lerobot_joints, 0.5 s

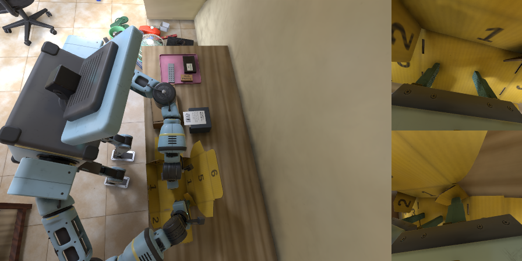R joints 87 60 -60 103 90 -65 16, 546 -257 39, 23 49 -84, 38 -84 -39, 0. L joints 119 -14 -101 68 93 -80 96, 458 -152 15, 0 0 -100, 25 -97 0, 79. Torso joints 359. Base. Camera 467 -295 1022, 8 38 -92, 99 9 12
{"right_j1.pos": 87.1, "right_j2.pos": 59.7, "right_j3.pos": -59.5, "right_j4.pos": 102.6, "right_j5.pos": 90.3, "right_j6.pos": -65.0, "right_j7.pos": 15.9, "right_grip.pos": 0, "left_j1.pos": 119.0, "left_j2.pos": -14.0, "left_j3.pos": -101.0, "left_j4.pos": 68.0, "left_j5.pos": 92.9, "left_j6.pos": -79.6, "left_j7.pos": 96.2, "left_grip.pos": 72, "t1.pos": 359.0, "forward.pos": 0.0, "left.pos": 0.0, "turn_left.pos": 0.0}

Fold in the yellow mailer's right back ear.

{"right_j1.pos": 91.9, "right_j2.pos": 53.6, "right_j3.pos": -64.0, "right_j4.pos": 101.4, "right_j5.pos": 83.5, "right_j6.pos": -70.5, "right_j7.pos": 25.0, "right_grip.pos": 0, "left_j1.pos": 118.2, "left_j2.pos": -14.0, "left_j3.pos": -101.8, "left_j4.pos": 67.6, "left_j5.pos": 92.4, "left_j6.pos": -79.0, "left_j7.pos": 96.1, "left_grip.pos": 72, "t1.pos": 358.9, "forward.pos": 0.0, "left.pos": 0.0, "turn_left.pos": 0.0}
